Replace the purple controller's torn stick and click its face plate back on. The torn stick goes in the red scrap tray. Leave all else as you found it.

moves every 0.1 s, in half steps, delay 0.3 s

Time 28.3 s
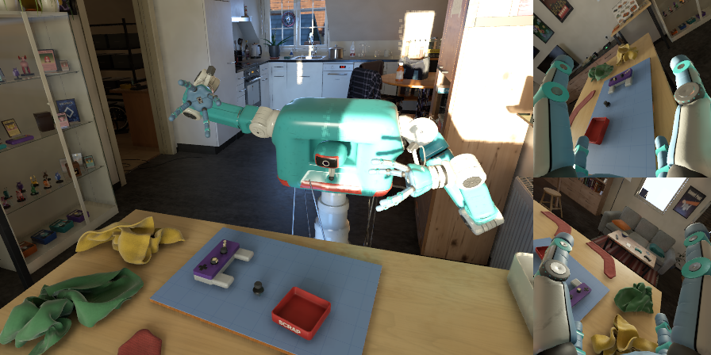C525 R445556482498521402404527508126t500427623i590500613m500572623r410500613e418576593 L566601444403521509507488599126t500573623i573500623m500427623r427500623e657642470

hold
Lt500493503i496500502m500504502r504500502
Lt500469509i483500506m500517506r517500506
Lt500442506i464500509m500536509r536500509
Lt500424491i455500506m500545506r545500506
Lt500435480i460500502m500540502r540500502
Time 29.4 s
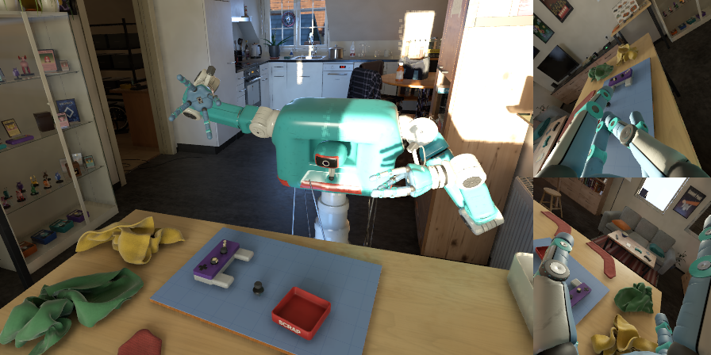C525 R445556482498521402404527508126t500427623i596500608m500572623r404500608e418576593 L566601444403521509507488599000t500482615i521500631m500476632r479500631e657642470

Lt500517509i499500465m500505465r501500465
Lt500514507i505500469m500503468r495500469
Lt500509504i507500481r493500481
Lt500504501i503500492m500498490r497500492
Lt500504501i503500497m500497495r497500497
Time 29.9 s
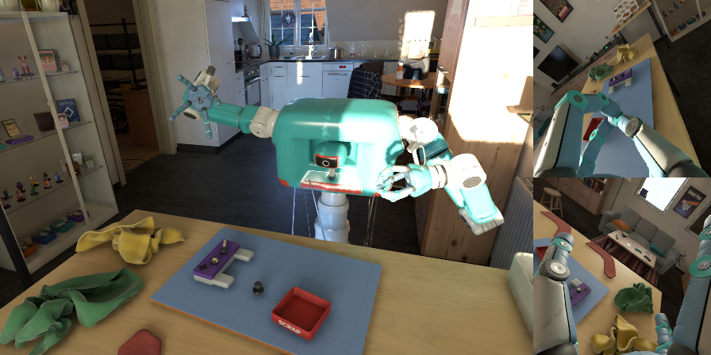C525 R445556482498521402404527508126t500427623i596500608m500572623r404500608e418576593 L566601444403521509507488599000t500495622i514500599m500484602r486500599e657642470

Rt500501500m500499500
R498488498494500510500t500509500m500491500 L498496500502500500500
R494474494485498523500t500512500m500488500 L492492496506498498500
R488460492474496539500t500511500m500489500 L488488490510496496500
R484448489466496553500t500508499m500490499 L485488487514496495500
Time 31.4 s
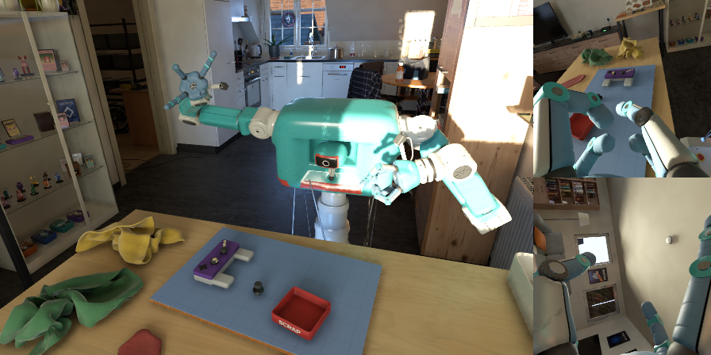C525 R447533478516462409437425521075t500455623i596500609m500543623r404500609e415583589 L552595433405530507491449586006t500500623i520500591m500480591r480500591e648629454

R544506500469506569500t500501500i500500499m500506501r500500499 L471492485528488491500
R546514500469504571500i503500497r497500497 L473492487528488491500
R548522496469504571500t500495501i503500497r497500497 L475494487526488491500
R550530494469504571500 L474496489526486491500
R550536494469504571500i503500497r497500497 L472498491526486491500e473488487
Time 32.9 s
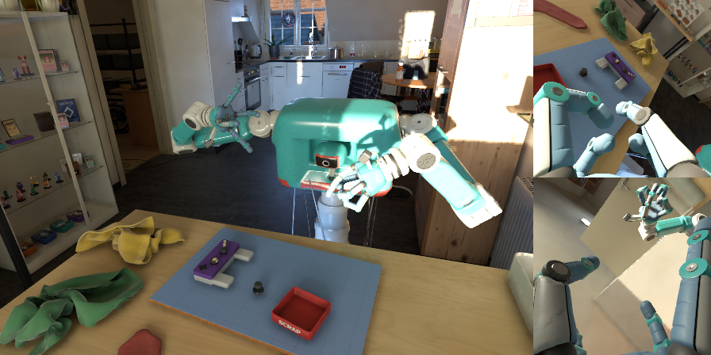C525 R483565472579498438562508578070t500458623i592500613m500541623r408500613e411603559 L531596424413549504452414515006t500500623i520500591m500480591r480500591e629615441

R507570476473490573500 L482512507524482493500
R501568474473490571500 L484512509524482493500
R495566472473490571500 L484514509524482491500
R489562472475488573500 L484516511524482491500
R483556471477488573500 L483516513524482493500
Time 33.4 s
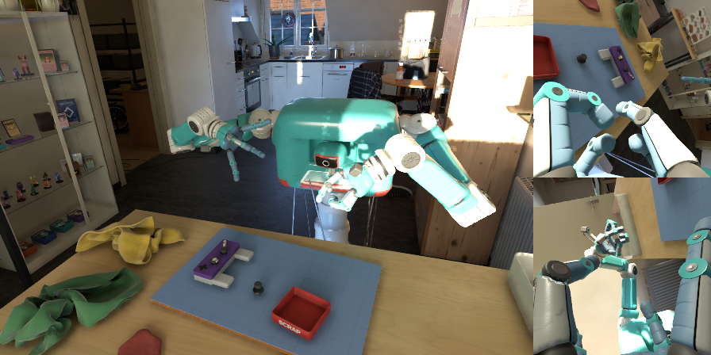C525 R486586464573534441530562572070t500458623i592500613m500541623r409500613e411598551 L525600425416555502445417486006t500500623i520500591m500480591r480500591e625614441

R477552469479488573500 L483518515524482493500
R471546469481488573500 L485520517524480493500e480512505
R465536467481488573500 L487522517524480493500
R463530466483488573500 L487522517522480493500
R459520466485488573500 L487520517520482493500
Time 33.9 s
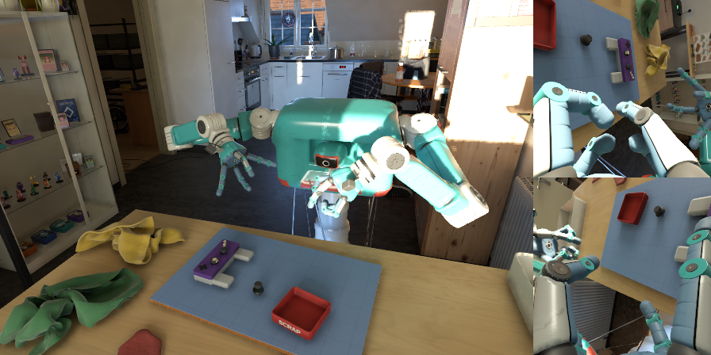C525 R480603456546563437471577556070t500458623i592500613m500541623r409500613e412593542 L521605428421561501445428458006t500500623i520500591m500480591r480500591e620615441

R455510468485488575500 L489518518518484495500
R455502470487490574500 L491518518516486495500
R457492472489492572500 L493514516514486495500
R461488476491494562500 L496510512510490496500
R471488483494496546500 L498508510508492498500
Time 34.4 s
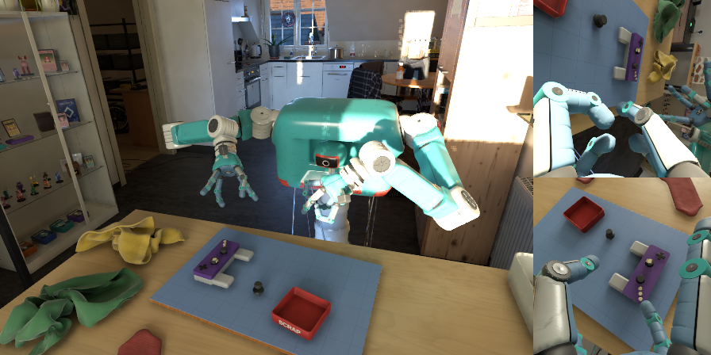C525 R467609446505571430420545540070t500458623i592500613m500541623r409500613e414588532 L518612433424565500450442436006t500500623i520500591m500480591r480500591e617618442

R484490491495498528500 L498504508
R494494498
L500498502500500500500
hold
hold
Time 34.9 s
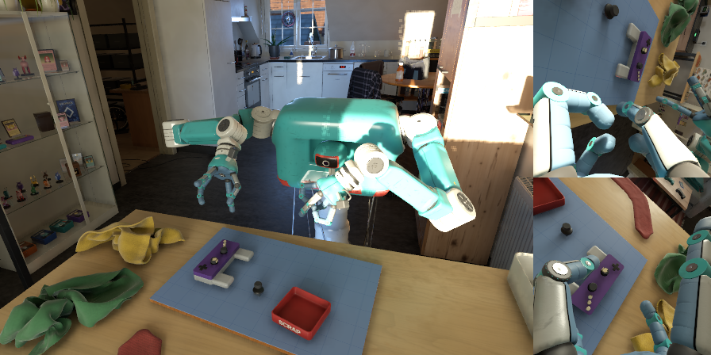C525 R460607441482565426407515535070t500458623i592500613m500541623r409500613e416585528 L517614435425567499453447430006t500500623i520500591m500480591r480500591e615619443

hold
hold
R502494504 L502494502
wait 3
R500506498508500498500 L490504504500502500500
R498514494516500497500 L478512505
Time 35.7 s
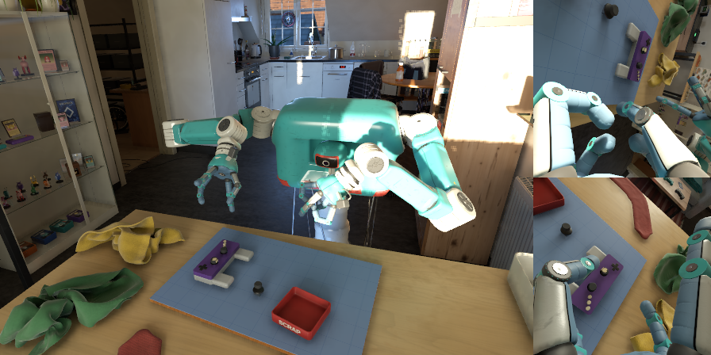C525 R460606442482565426408515535070t500458623i592500613m500541623r409500613e416585528 L517614435425567499453447430006t500500623i520500591m500480591r480500591e616619443

R498522490524500495500 L464520505500504500500
R498526488528500493500 L456526506500506500500
R499530486532500491500 L450532508500508500500
R499532486534500491500 L444532508500508500500
R499532486534500491500 L442534508500506500500
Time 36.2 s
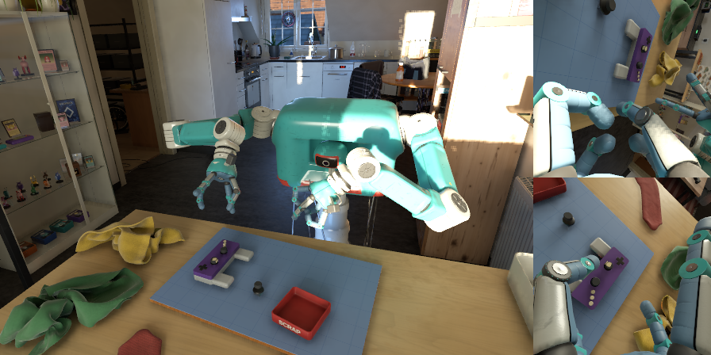C525 R459612440485577438408512538070t500458623i592500613m500541623r409500613e418585523 L510619436426567502451447431006t500500623i520500591m500480591r480500591e610620444

R499530486532500491500 L442534508500506500500
R499530486532500493500 L442534508500508500500
R498532488532498493500 L442534508498508500500
R499532486532498491500 L442534508498506500500
R499532486532500491500 L446534508500506500500
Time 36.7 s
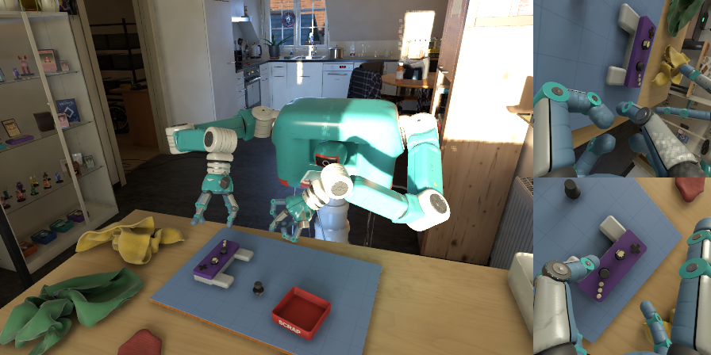C525 R459622436492594466409507541070t500458623i592500613m500541623r409500613e424586513 L494629437426567508445448435006t500500623i520500591m500480591r480500591e598621447

R499532486532500493500 L452530506500506500500
R498534488528500493500 L462528506
R500536494518500495500 L472522507
R500534498510500498500 L482516505
R500520500 L492506502
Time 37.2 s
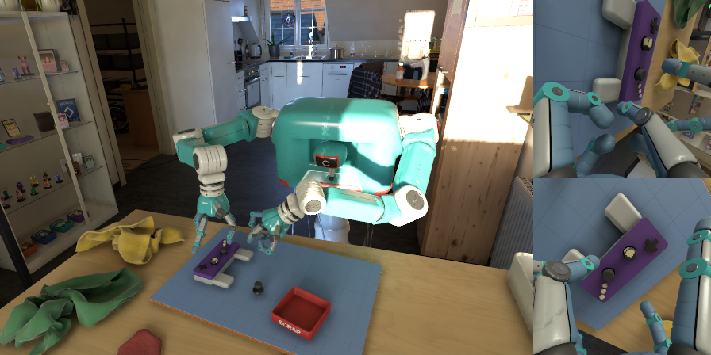C525 R458632433499600496409501541070t500458623i592500613m500541623r409500613e434588502 L480638439427567512442448438006t500500623i520500591m500480591r480500591e586620452

R500506500
R500498502
hold
hold
hold
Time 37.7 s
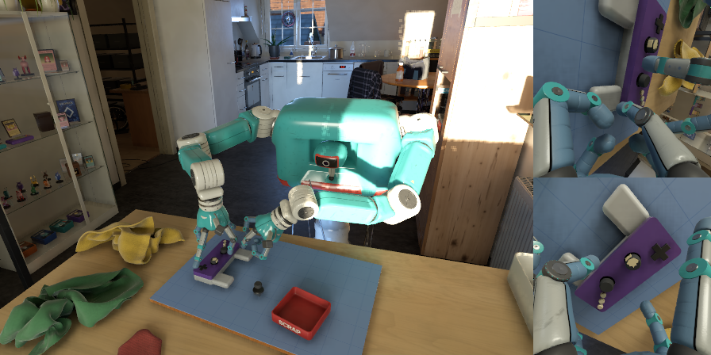C525 R458637432500600500409500541070t500458623i592500613m500541623r409500613e436591500 L477641439427567512442448438006t500500623i520500591m500480591r480500591e584620453

R500514502 L490508506500502500500
R500532502 L478518509
R500536502500502500500 L480520507
R500528500 L492518504
R500514502 L500512502
R500502502
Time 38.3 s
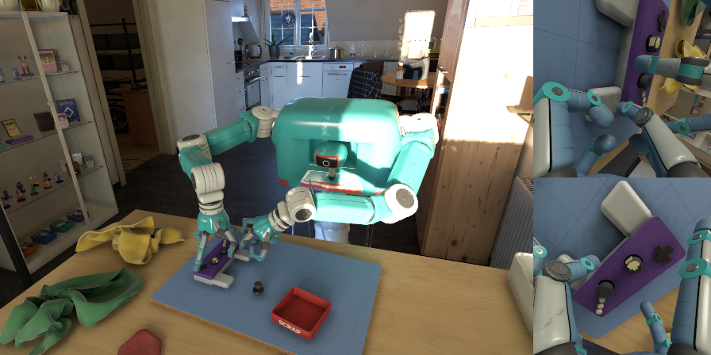C525 R458642432500600500409500541070t500458623i592500613m500541623r409500613e436593501 L474644440427567513441448438006t500500623i520500591m500480591r480500591e581620455

L500502502500500500500
hold
hold
hold
hold
R500496500
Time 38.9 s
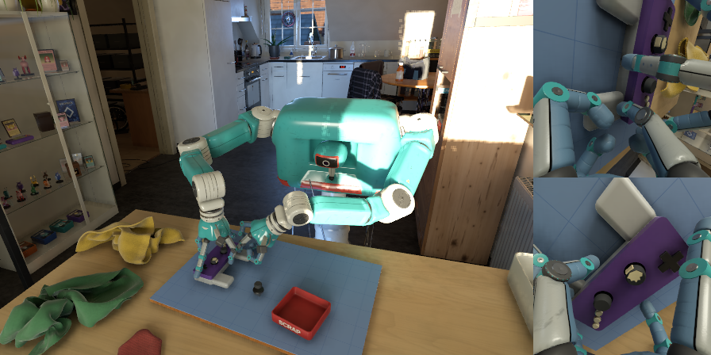C525 R458645432500600500409500542070t500458623i592500613m500541623r409500613e436595501 L473645441426567513442447438006t500500623i520500591m500480591r480500591e581620455

Lt500499501
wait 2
Lt500501500
Rt500505500i505500496m500495500r495500496 L502504502t500499499
R500500502 L504504500t500501500
Rt500505500m500495500 L504504500
Rt500505500m500495500 L502508500t500499499
Rt500505500m500495500 L502512500
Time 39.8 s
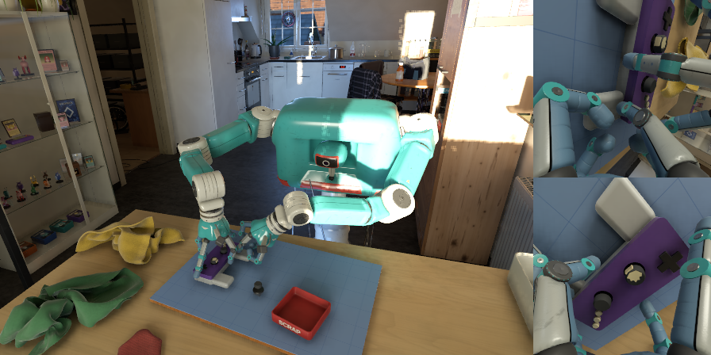C525 R458645432500600500409500542063t500462623i594500611m500538623r406500611e436595501 L474645441426566513442447438007t500501624i520500591m500480591r480500591e581620455

Rt500503500m500495500 L502514500
Rt500500499m500498500 L502518498t500498499
Rt500514495i499500501m500480493r501500501 L502520498
Rt500528488i497500503m500463481r503500503 L502524500t500497499
Rt500537480i494500505m500454468r506500505 L502526498
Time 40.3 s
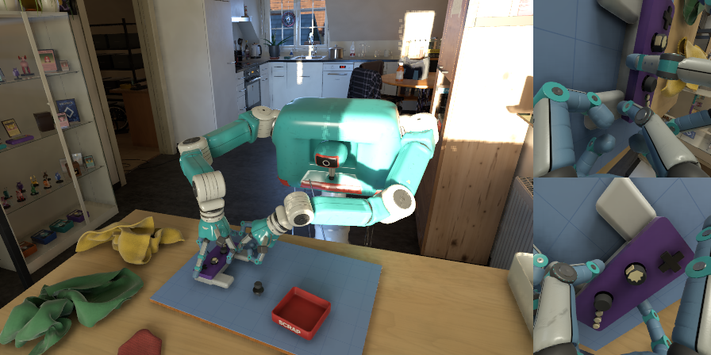C525 R458645432500600500409500542056t500465623i596500609m500534624r404500609e436595501 L474645441426566513442446439007t500501624i520500591m500480591r480500591e582621455

Rt500535481i493500505m500455470r507500505
R498494500t500535481i494500504m500454469r506500504 L502526498t500496498
R498492500i495500504r505500504
R498490500i494500504r506500504
R498486500
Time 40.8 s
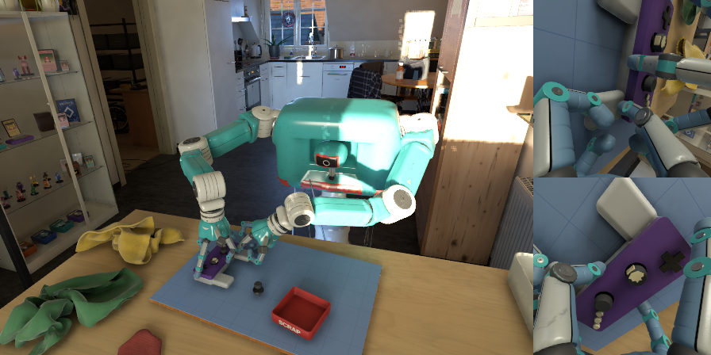C525 R458645432500600500409500542051t500468622i588500615m500532623r412500615e436595501 L474645441425565513443446439007t500501624i520500591m500480591r480500591e582621455

R498482500 Lt500496497
R500478500i496500502r504500502 Lt500495497
R500478500i495500502r504500502
R498484500
R498476500i494500503r504500502 Lt500494497
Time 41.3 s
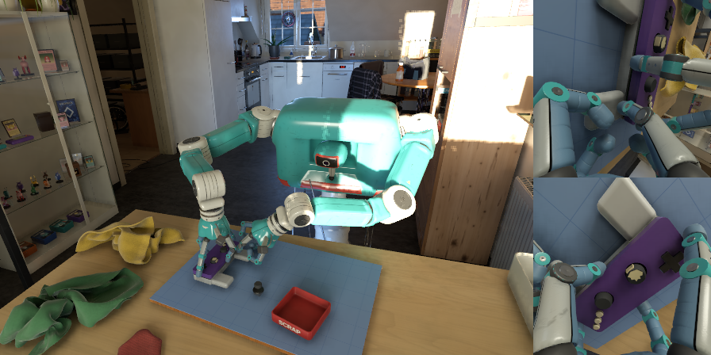C525 R458642432500600500409500542051t500468622i583500618m500532623r418500619e436593501 L474646441425565513443446439008t500502624i520500591m500480591r480500591e582621455

R498468500 Lt500494497
R500466500 Lt500493497
R500474500
hold
Lt500493496
